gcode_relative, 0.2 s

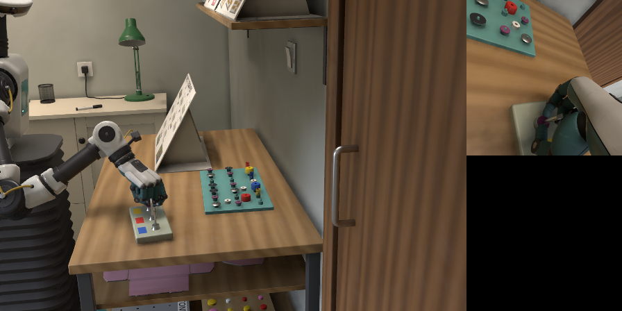R 486 -417 28, 0 0 -100, 85 -53 0, 6, tips 18 32 107, 18 60 109, 6 44 67, -10 41 60, -21 40 54. Base. Camera 552 -1772 594, 12 95 -30, 99 -13 -3

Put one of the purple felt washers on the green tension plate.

G91 G1 X0.2 Y-0.1 Z1.2 A0.0 B0.0 C0.0 S4.4
M100 (thumb) 0.3 -2.4 1.6
M100 (index) -0.2 4.6 2.2
M100 (little) -0.1 0.5 1.1
